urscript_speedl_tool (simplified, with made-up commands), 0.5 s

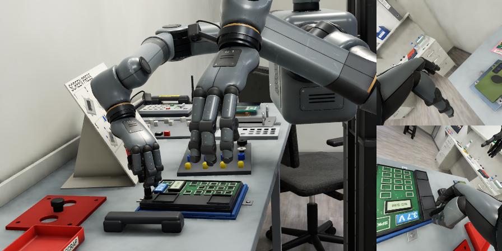R -116 387 1177, 0 100 1, 54 1 -84, 25, tips 17 26 124, 25 68 125, 6 67 125, -13 40 66. L 31 211 784, 1 100 -2, 41 2 91, 96, tips 17 13 122, 29 -106 123, 6 -107 125, -18 -107 121. Base. Camera 460, -1 23 97, 100 6 0

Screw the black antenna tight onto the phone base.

right: speedl(in_tool([-0.001, 0.001, -0.002, -0.01, -0.01, -0.97]), a=5)
right: rq_move(189)
right: set_thumb([0.000, 0.000, 0.000])
right: set_index([0.000, 0.000, 0.000])
right: set_middle([0.000, 0.000, 0.000])
right: set_ring([0.000, 0.000, 0.000])
left: speedl(in_tool([0.000, 0.000, 0.000, 0.00, 0.00, 0.00]), a=5)
left: rq_move(0)
left: set_thumb([0.000, 0.000, 0.000])
left: set_index([0.000, 0.000, 0.000])
left: set_middle([0.000, 0.000, 0.000])
left: set_ring([0.000, 0.000, 0.000])
set_base([0.000, 0.000, 0.000])
